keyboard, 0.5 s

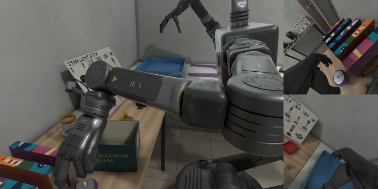R 183 81 1212, 0 100 0, -96 0 29, 96, tips 15 -12 123, 21 106 124, 4 106 125, -13 107 122, -28 104 102. L -149 321 306, 0 100 0, 45 0 89, 72, tips 15 -3 124, 24 -90 125, 6 -90 125, -10 -40 66, -22 -39 59. Base. Camera 415, -1 39 92, 100 3 0

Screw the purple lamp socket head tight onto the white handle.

L> d1 f14 w1
